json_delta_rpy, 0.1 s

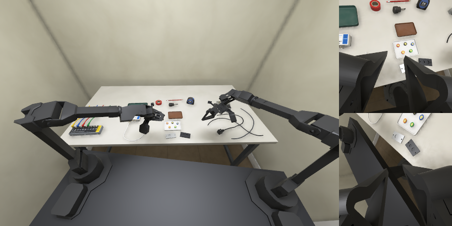R 358 -146 1022, -17 59 -79, 80 -39 -46, 28. L 375 145 1001, 63 -16 -76, -27 -96 -2, 32. Camera -125 9 1511, 72 8 -69, 11 -99 0

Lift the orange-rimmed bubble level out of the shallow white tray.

{"right": {"position": {"x": 10.7, "y": 6.6, "z": -1.2}, "rotation": {"roll": 0.9, "pitch": 3.6, "yaw": 0.7}, "grip": 0.43}, "left": {"position": {"x": 11.0, "y": -10.9, "z": -17.5}, "rotation": {"roll": 0.1, "pitch": -2.0, "yaw": -0.2}, "grip": 0.49}}
